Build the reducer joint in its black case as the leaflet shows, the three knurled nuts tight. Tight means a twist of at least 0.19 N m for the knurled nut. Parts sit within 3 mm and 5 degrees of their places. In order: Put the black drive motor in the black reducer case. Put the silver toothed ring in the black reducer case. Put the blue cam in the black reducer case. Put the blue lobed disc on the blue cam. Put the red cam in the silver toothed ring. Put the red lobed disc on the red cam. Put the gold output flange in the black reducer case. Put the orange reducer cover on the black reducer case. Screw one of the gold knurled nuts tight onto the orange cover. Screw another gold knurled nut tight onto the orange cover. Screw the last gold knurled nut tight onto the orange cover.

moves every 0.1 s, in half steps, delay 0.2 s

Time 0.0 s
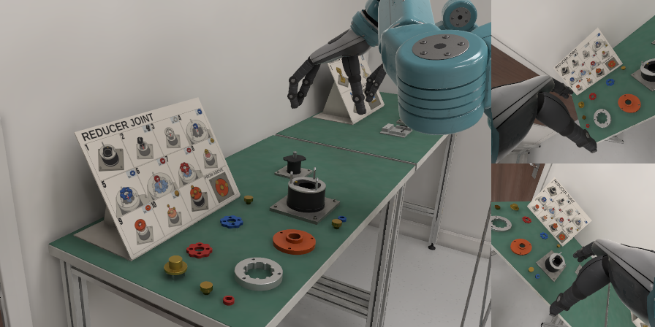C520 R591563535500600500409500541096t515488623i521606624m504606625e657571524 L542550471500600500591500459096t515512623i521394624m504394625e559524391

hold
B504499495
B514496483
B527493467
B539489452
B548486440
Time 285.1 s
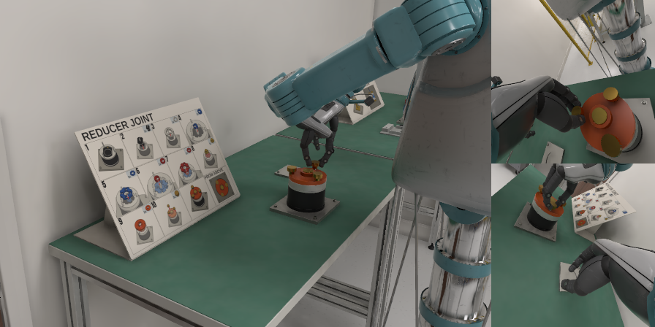C520 R565618616500600500412500452010t516529624i515565626m507543574e636525609 L553614568500600501400500504016t517470624i524439626m507439625e535551506

L500500500499534502500t500501500i499499500m500499500e525478535
L498502499t499502500i499498500m500498500
Lt499502500i500498500m500497500
Lt500503500i500497500m500497500
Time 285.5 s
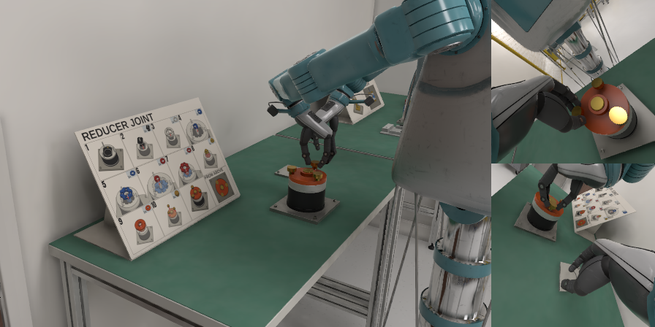C520 R566619616500600500412500452010t516529624i515565626m507543574e636526609 L553614568500600500409500541021t517473624i524437626m507437625e541546515

Lt500501500i500498500m500497500
Lt500499500m500499500
Lt499499500i500498500m500499500
Le496490502
Lt499500500m500499500
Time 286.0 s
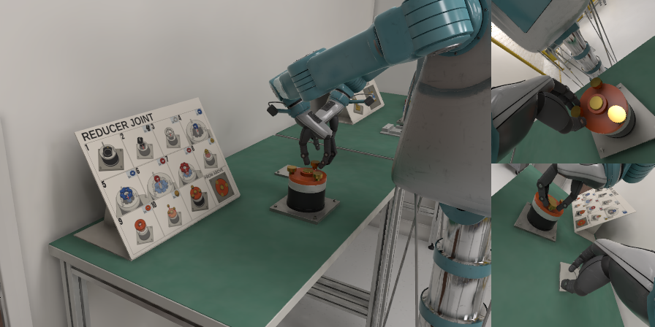C520 R565618616500600500412500452010t516529624i515565626m507543574e636525609 L553614567500600500409500541025t516474624i524434626m507433625e541546515

Le492482504
hold
L500498500500488500500e481490492
L503500500501468498500
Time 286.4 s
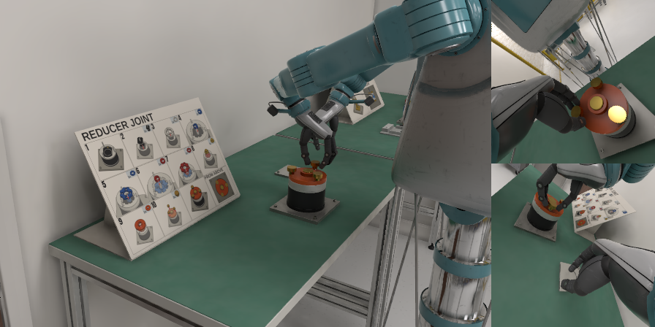C520 R566618616500600500412500452010t516529624i515565626m507543574e636525609 L553614567499600500409499541026t516474624i524433626m507433625e540543516

L498500499500440500500
L498500499500412500500
L498500499503396500500
L500500500503390500500e434506399
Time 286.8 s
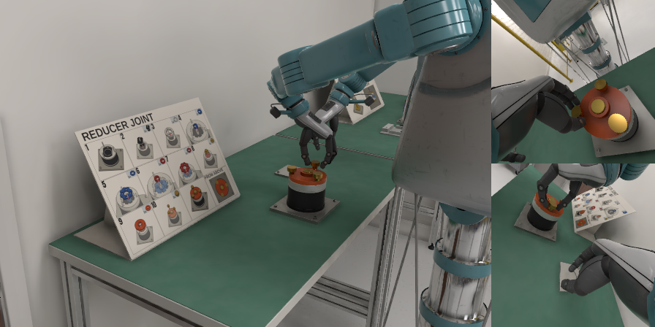C520 R565618616500600500412500452010t516529624i515565626m507543574e636525609 L553614567499600499401499510026t516474624i524433626m507433625e529545505

L500500500501396498500
L500498500501408498500
L501500498501418498500
L501500498501422498500e487508459
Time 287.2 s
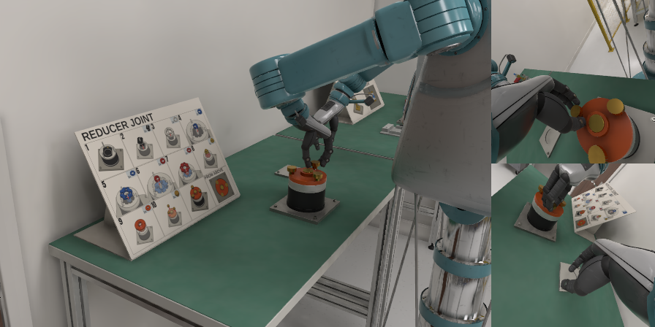C520 R565618616500600500412500452010t516529624i515565626m507543574e636525609 L553614568499600499421499439025t514473624i524433626m507433625e518545488

L503500500503424500500
L503500500503424500500
L502502501500414500500
L499500502500398500500
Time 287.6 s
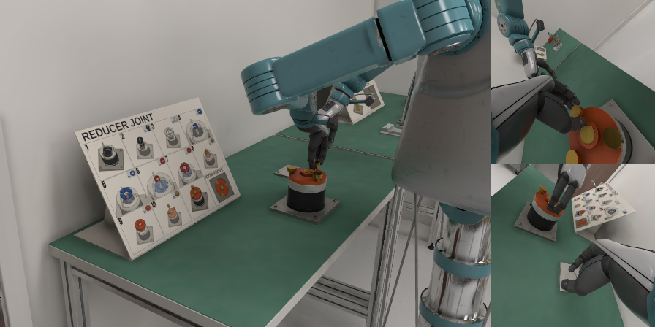C520 R565618616500600500412500452010t516529624i515565626m507543574e636525609 L554614567500600500472500404026t515473624i524433626m507433625e517549480

L499498502502390501500
L498498503502388501500
L499500502502388501500e576554549
L500500500500388503500
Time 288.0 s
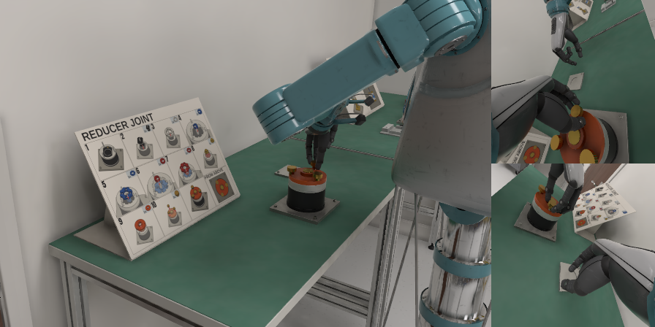C520 R565618616500600500412500452010t516529624i515565626m507543574e636525609 L553614567501600500537500407026t515474624i524433626m507433625e528563481

L500500500499390502500
L503500500499392502500e590520571
L503500500496416502500
L503500500496448502500
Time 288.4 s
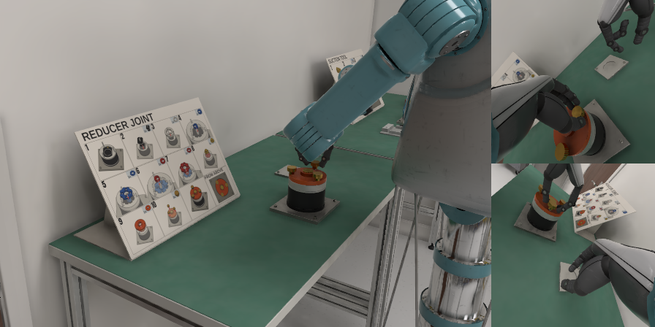C520 R565618616500600500412500452010t516529624i515565626m507543574e636525609 L553614568501600501593500462026t515474624i524433626m507433625e546571493

L501502498499468502500
L501500498500474500500e513492519
L503500500500474500500e496478527
L507498507501476498500e467450543
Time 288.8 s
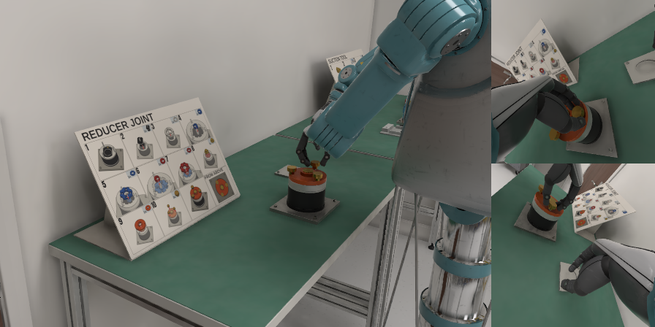C520 R565618616500600500412500452010t516529624i515565626m507543574e636525609 L553614567500600500600500500026t515474624i524433626m507433625e552570500

L502500504500474500500e446420555
L493500495497472500500t500499500i500502500e466434545
L493500495498464499500t500495500i500506500e498464530
L501500498500454497500i500506500e514474532
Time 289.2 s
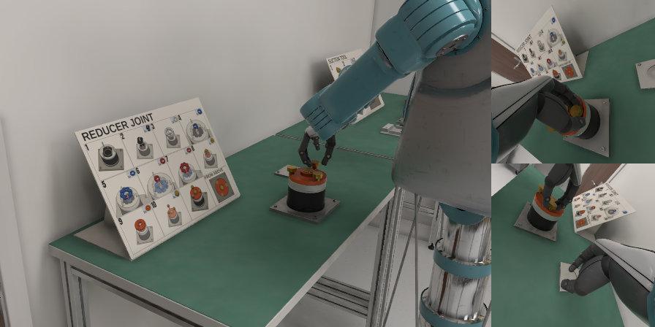C520 R565618616500600500412500452010t516529624i515565626m507543574e636525609 L554614568499600501598501519026t515474624i524433626m507432625e545558509

L500498500500464500500t500499500i500501500
Lt501494498i499503498m500503499
L500500500498512499500t502487496i499506497m500506498e486484502
L500500500498538499500e465476497
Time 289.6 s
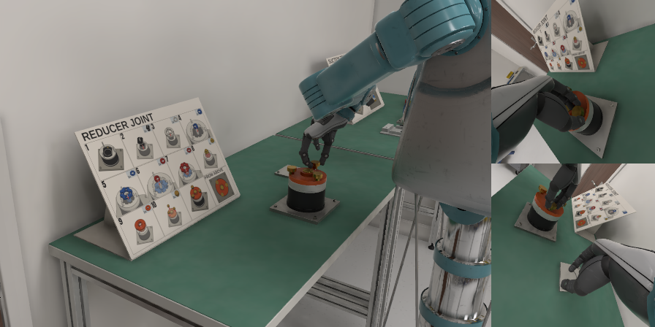C520 R566618616500600500412500452010t516529624i515565626m507543574e636525609 L553614568499600501590500543023t514472625i524436626m507432625e548555513

L498498499500566500500
L498498499500592500500t501487496i499507498m499503499e431474466
L497498500500606500500t501486496i498508498m499504499
L497500500500610500500t501485495m500505498
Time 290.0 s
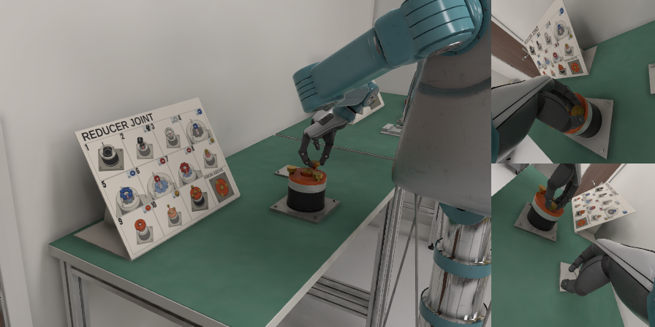C520 R566618616500600500412500452010t516529624i515565626m507543574e636525609 L554614568500600500599500510018t516470624i524437625m507436624e538550510

L497500500500612500500
L498498499498612499500t501483495i499509498
L498498499498612499500t500483495e438450446
L499500502500612500500t500484495
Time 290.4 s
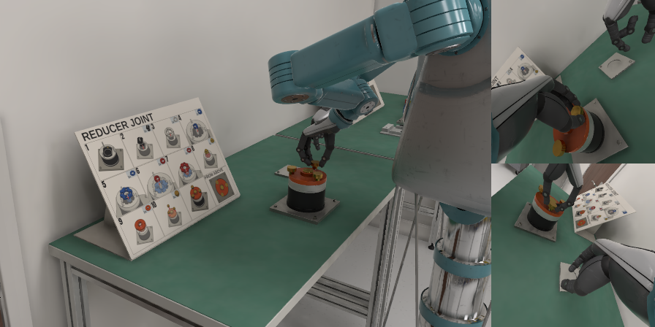C520 R566618616500600500412500452010t516529624i515565626m507543574e636525609 L554614567500600500577500436017t516469624i523437625m506437624e523542499

L500500500500612500500e459436468
L500500500500610497500
L500500500500598497500e491414523
L501500498501580498500
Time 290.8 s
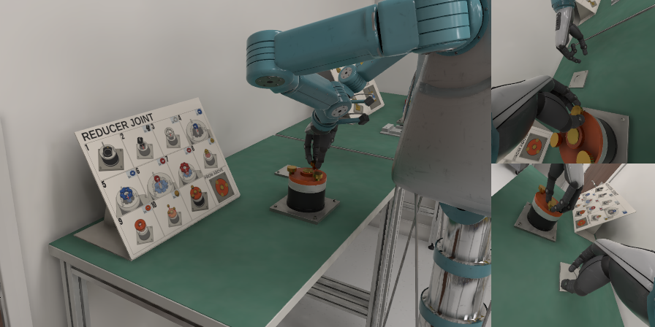C520 R565618616500600500412500452010t516529624i515565626m507543574e636525609 L553614567499600499507500400017t516469624i524437626m506437624e514529493

L503500500501568498500
L501498506503556500500
L501496506502538501500e542450554
L500498503500522500500e515490518
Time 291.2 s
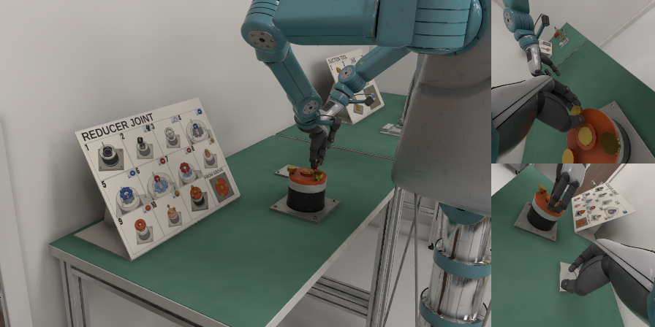C520 R565618616500600500412500452010t516529624i515565626m507543574e636525609 L553614567500600500452501412017t515469624i524438625m506437624e520511506

L500500500497516500500e502502501
L500498500497514500500
L500500500500514500500t499488496i499507497m500503499
L500500500500516500500t499490498i499507498
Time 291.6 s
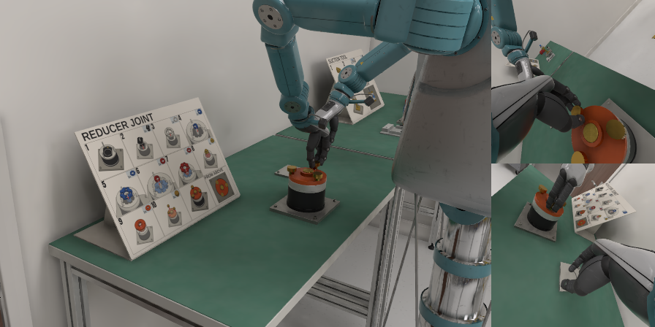C520 R565618616500600500412500452010t516529624i515565626m507543574e636525609 L553614567500600500437500422017t516469624i524437626m506437624e522510508

L500498500500516500500t499490497i499506498
L502498501500514500500
L502500501500514500500m500503499e502504501
L500500500500514500500
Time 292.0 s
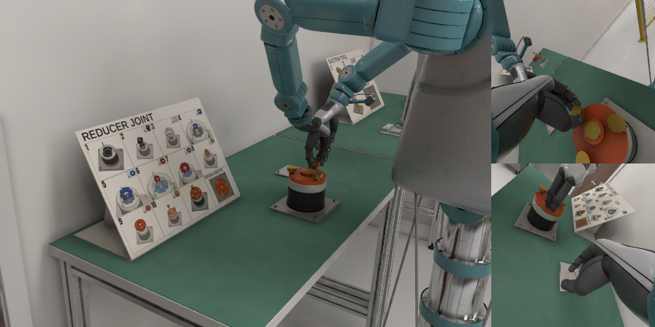C520 R565618616500600500412500452010t516529624i515565626m507543574e636525609 L553614567500600500428500430018t515469624i524437625m506436624e523510509

L500500500500514500500
L500500500500516500500e500508500
L500498500500516500500
L500498500500516500500
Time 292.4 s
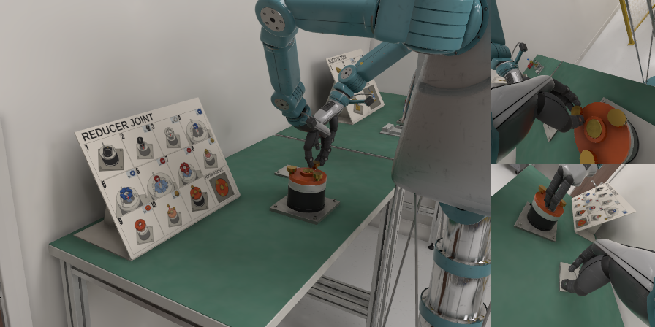C520 R565618616500600500412500452010t516529624i515565626m507543574e636525609 L553614567500600500422500437018t515469624i524437625m506436624e523512510

L503498502500538500500e505522503
L503498502500576500500e514556512
L502500504500602500500t500488497i499506498m500503499e533578523
L500500503500610500500t501486496m500504499e555586534
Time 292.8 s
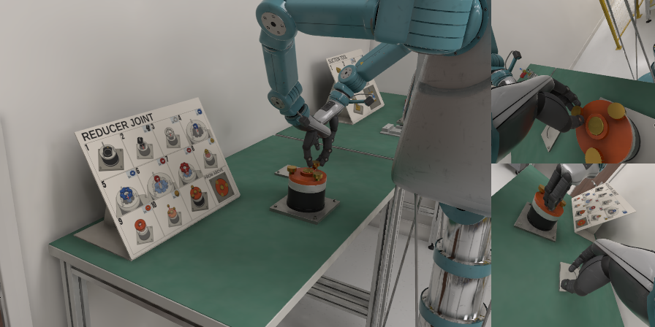C520 R565618616500600500412500452010t516529624i515565626m507543574e636525609 L553614567500600500410500457018t515470624i524438625m506437624e524518511

L502498501499594502500t500493498i499503499m500502499e564572541
L502500501499572502500t499501500i499500500m500499500
L503500500500546500500t499502500i500499500e548528526
L503498500500522500500t499502500i500499500m500498500
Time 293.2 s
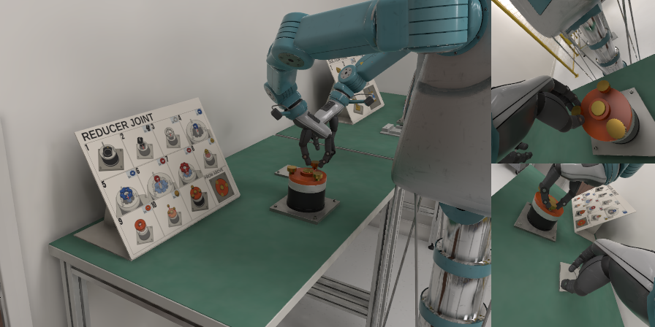C520 R565618616500600500412500452010t516529624i515565626m507543574e636525609 L553614568500600500405500532019t515470624i524437625m506436624e536532518

Li500499500m500498500
L500500500t500501500i500499500m500499500
Lm500501500
Lm500501500
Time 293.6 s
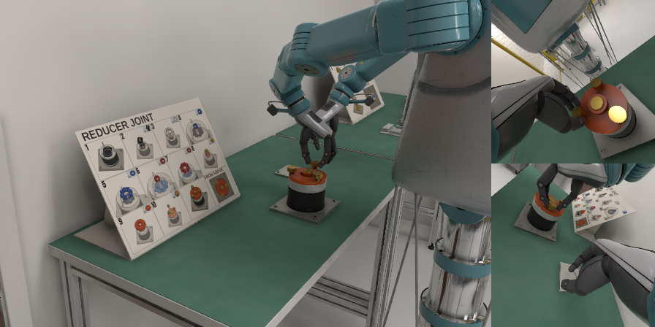C520 R565618616500600500412500452010t516529624i515565626m507543574e636525609 L553614567500600500409500541023t515473624i524435625m506435624e539534519

L500502500i500498500m500500501
Lm500498501e504492505
L500500500500490500500i500498500
L500498500500468500500
L500500500500442500500e436490452
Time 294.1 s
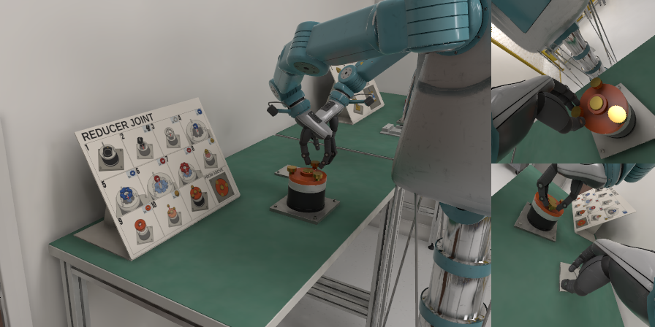C520 R565618616500600500412500452010t516529624i515565626m507543574e636525609 L553614567500600500408500539025t515473624i524434625m506434625e539532520

L498500499500416500500
L497500500503398500500
L500498500503390500500
L503498500501390498500
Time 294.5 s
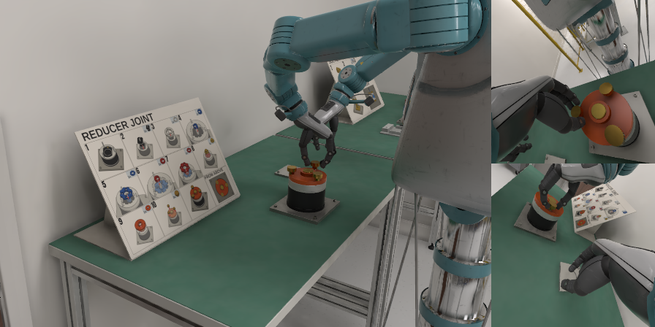C520 R565618616500600500412500452010t516529624i515565626m507543574e636525609 L553614567499600500401499484025t515473624i524433625m506433625e524528508

L504498501501390498500m500499500
L502498501501406498500
L498498499501438498500
L497498500501464498500e515470518
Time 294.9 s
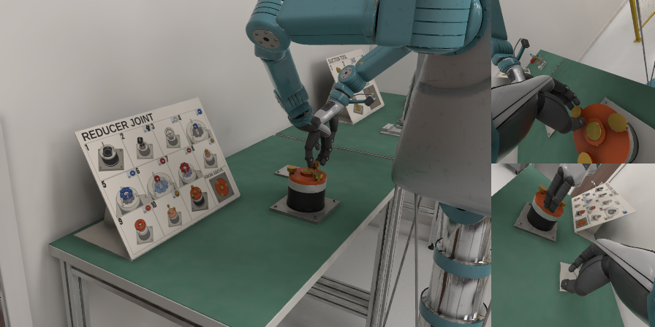C520 R565618616500600500412500452010t516529624i515565626m507543574e636525609 L554614568500600500440499420026t515473624i524433625m506433625e519513505

L497500500502474501500
L498502499500474503500
L500502500500474500500e502496501
L502500501500474500500
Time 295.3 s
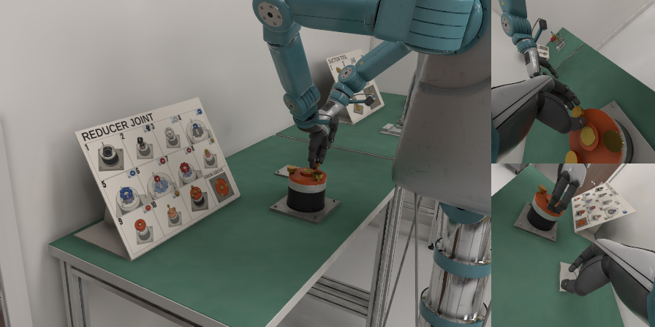C520 R565618616500600500412500452010t516529624i515565626m507543574e636525609 L553614567499600500461500408026t515473624i524433625m506432625e522508509

L500500500500474500500e500500500
L500500500500474500500
L502500501501448498500e491520491
L500500503501414498500e484554481
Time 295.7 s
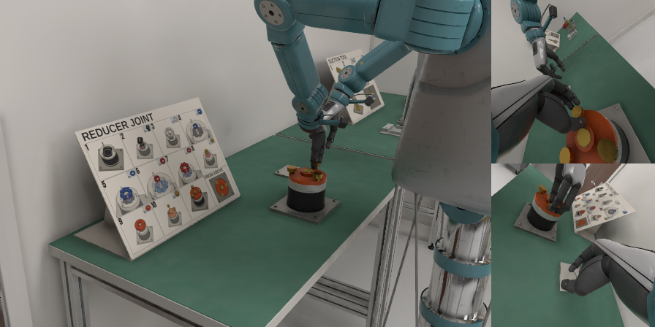C520 R565618616500600500412500452010t516529624i515565626m507543574e636526609 L553614568500600501484501401026t515473624i524433625m506432625e523508509

L501500498500396500500e486586478
L500500497499392502500e500606483
L498500499499390502500e521610498
L498502499500390500500
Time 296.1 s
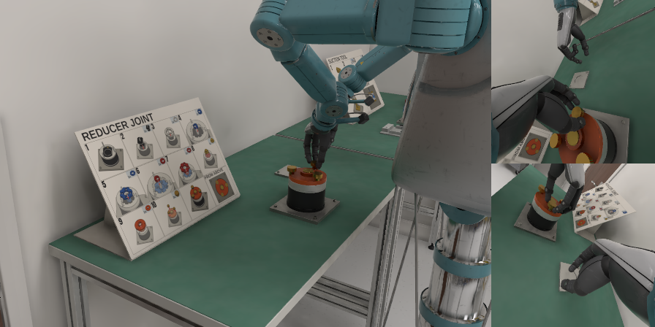C520 R565618616500600500412500452010t516529624i515565626m507543574e636525609 L554614568500600500546500411026t515474624i524433625m506432625e520523505

L500502500502390501500
L500500503502390501500
L500500503502390501500e570544542
L500500503500390503500t500499500i500501500m500501500
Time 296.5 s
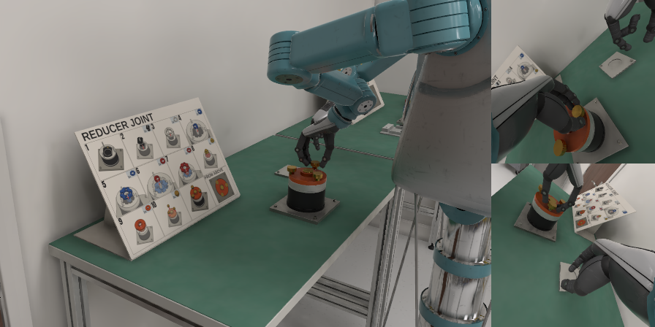C520 R565618616500600500412500452010t516529624i515565626m507543574e636525609 L553614567501600500596499472026t515474624i524433625m506432625e531540510

L500498503500408503500t500496500i500505500m500505500e567546523
L502500501499432502500t500496500
L500502497500460500500t500496500i500505500m500505500
L500500500502486501500t501496499i500502499m500501499
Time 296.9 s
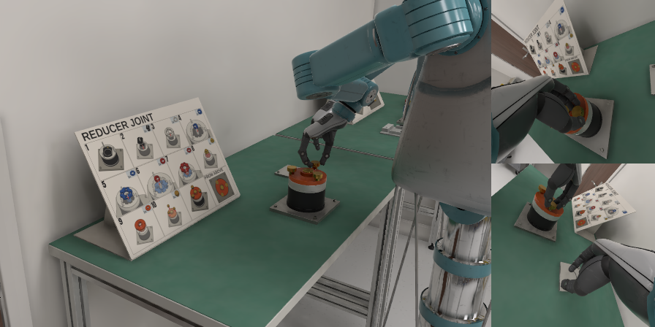C520 R566618616500600500412500452010t516529624i515565626m507543574e636525609 L553614567500600499593500538021t515472624i524436626m506436625e544548516

L500500500502516501500t502489497i499504498m500503498
L500500500500542500500t503482494i498507497m500506497
L497500500500570500500i498509498
L496500502500594500500t502485496
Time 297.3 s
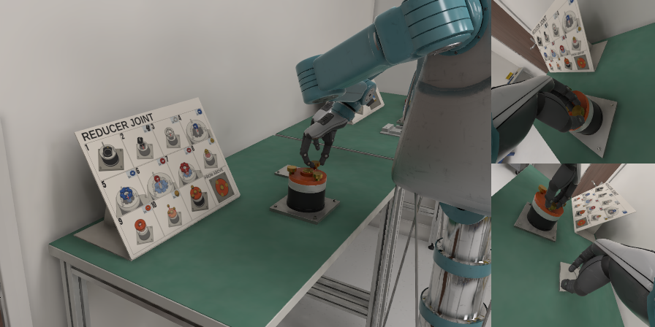C520 R566618616500600500412500452010t516529624i515565626m507543574e636525609 L554614567500600500595500531018t515470624i524436625m506437624e543548515

L496500502500606500500t502484495i499510497m499506498
L499500502500610500500e427456458
L499500502500610500500
L499500502500610500500t502483495e434448451
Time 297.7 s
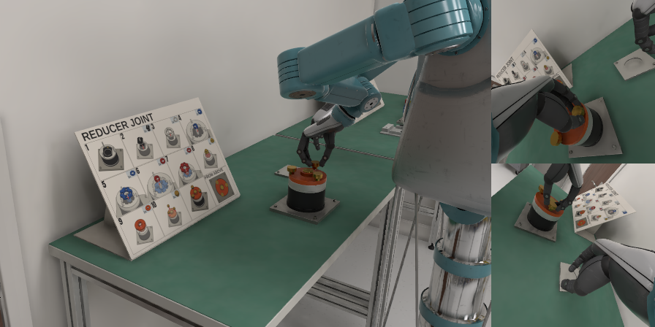C520 R565618616500600500412500452010t516529624i515565626m507543574e636526609 L553614567500600500591500460017t515470624i524437625m506438624e529542507

L499500502500610500500
L499500502500612497500e452442457
L502500501500612497500
L502502501498610499500e484424501
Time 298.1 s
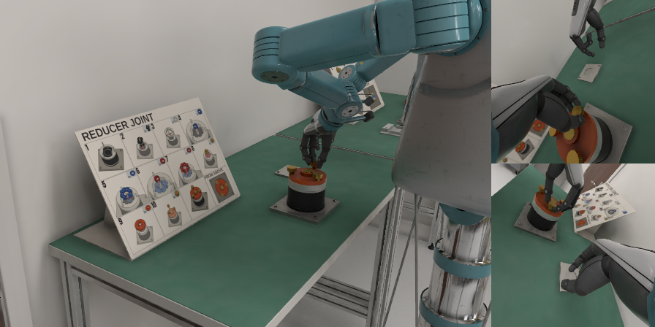C520 R565618616500600500412500452010t516529624i515565626m507543574e636525609 L553614567499600500525500403017t515469624i524437625m506438624e517531498

L503502500500608497500
L503502502501604498500
L502498504501582498500e548434568
L502498501500552500500
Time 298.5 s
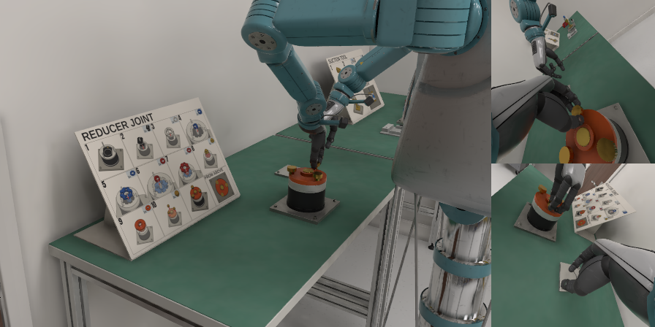C520 R565618616500600500412500452010t516529624i515565626m507543574e636525609 L553614568499600500457500409017t514469624i524437625m505438624e518513503

L501500498497536500500
L501500498498530499500t501485496i498508498m501503499
L503500500498528499500t501488496i499507498m501502499e507506507
L503500500500526500500t501489497
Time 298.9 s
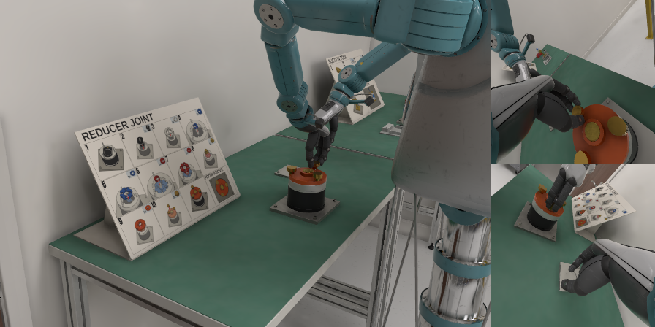C520 R565618616500600500412500452010t516529624i515565626m507543574e636525609 L553614568500600500431500427017t515469624i524437625m506438625e523510510

L503500500500526500500t502487496m500504498
L503500500500532500500t502485495i498509497m500505498e507512507
L504500501500558500500t503483495i498510497m500506498e509536509
L504500501500590500500e518562513
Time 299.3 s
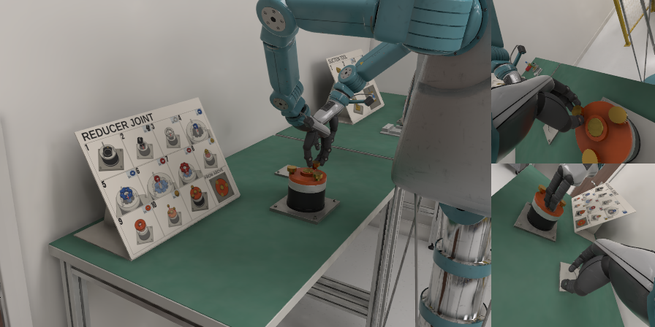C520 R565618616500600500412500452010t516529624i515565626m507543574e636525609 L553614568500600500417500444017t514469624i524437625m506438624e524512511

L503500500500606500500e536580525
L503500500499606502500t502486496i499507498m500504499e555584534
L501500498499588502500t501495498i499503499m500501499
L501500498499566502500t500501500i500499500m500499500e560548533
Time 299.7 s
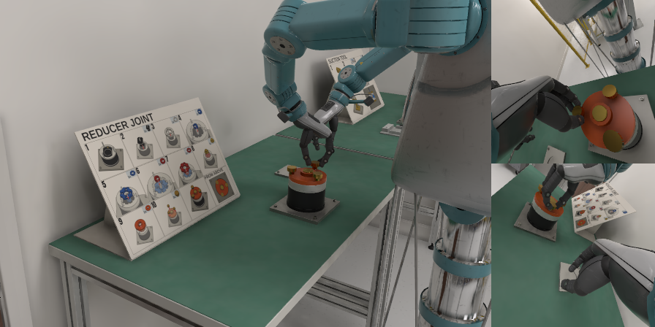C520 R565618616500600500412500452010t516529624i515565626m507543574e636525609 L553614568500600501401500511017t515470624i524437625m506438625e531527515

L501500498499538502500t500501500i500499500m500499500
Lt500501500i500498500m500498500
Lt500501500i500497500m500498500
Li500498500m500498500
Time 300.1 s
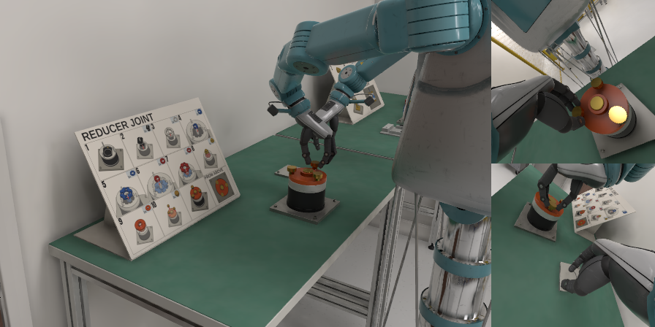C520 R565618616500600500412500452010t516529624i515565626m507543574e636525609 L553614567500600500409500541022t514473624i524436625m506436625e539533520

hold
hold
L498500499500478500500e472502480
L498502499500452500500
L498502499501424498500
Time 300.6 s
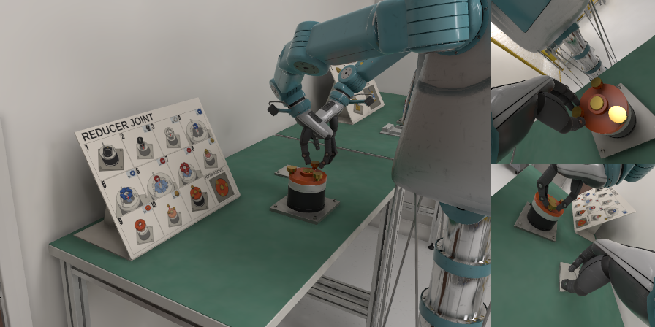C520 R566618616500600500412500452010t516529624i515565626m507543574e636525609 L553614567499600500407499536024t514473624i524434625m506435625e537533518

L499500502501402498500m500499500
L500498500501392498500i500499500
L501498498501390498500t501500500m500499500
L503498500503392500500m500499500
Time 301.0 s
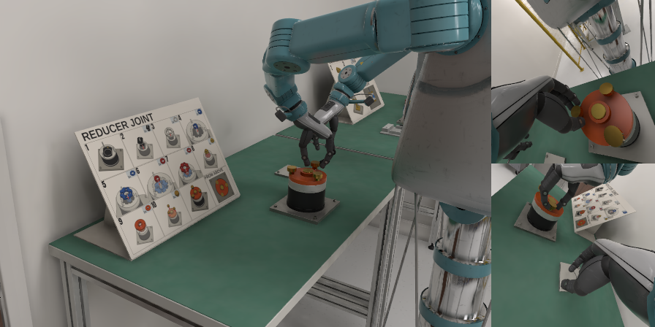C520 R565618616500600500412500452010t516529624i515565626m507543574e636526609 L553614568499600500402499481024t514473624i524434625m506434625e522528505

L504498501501398498500
L501500498501426498500t501501500
L497498500501458498500
L499498502501478498500e511478512
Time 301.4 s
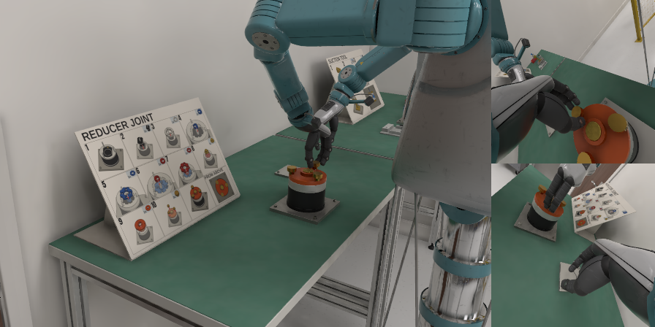C520 R565618616500600500412500452010t516529624i515565626m507543574e636525609 L554614567500600500441500419025t515473624i524433625m506433625e520512506

L497500500500482500500e505492506
L497502498499482502500
L498502499499482502500e505494506
L502500501500482500500
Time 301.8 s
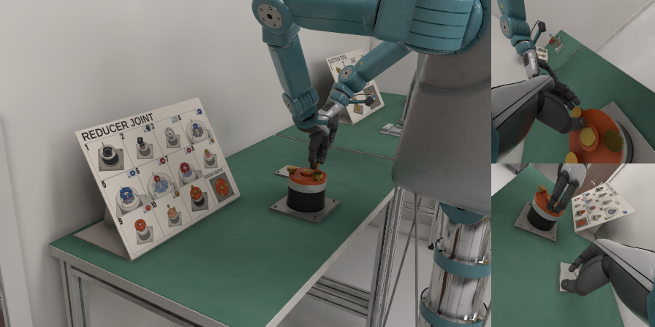C520 R565618616500600500412500452010t516529624i515565626m507543574e636525609 L553614567500600500458500409026t515474624i524433625m506433625e522508508

L500500500500480500500e500500500
L500500500500480500500
L500500500500482500500
L502500501500482500500
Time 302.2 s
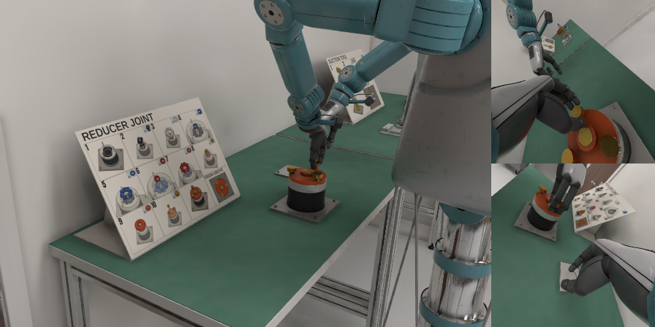C520 R565618616500600500412500452010t516529624i515565626m507543574e636525609 L553614567500600500470500405026t515474624i524433625m506433625e522508508

L502500501502464501500e498508499
L500500503502430501500e486536485
L501502498500404500500e483574478
L500500497500392500500e492604477
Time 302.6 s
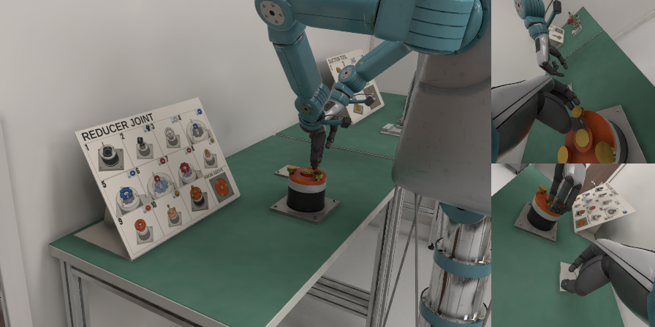C520 R565618616500600500412500452010t516529624i515565626m507543574e636526609 L553614568500600501493501400026t515474624i524433625m506433625e522511508

L500500497500390500500t500499500e511614488
L498502499500390500500
L497502500500390500500
L500498503502390501500
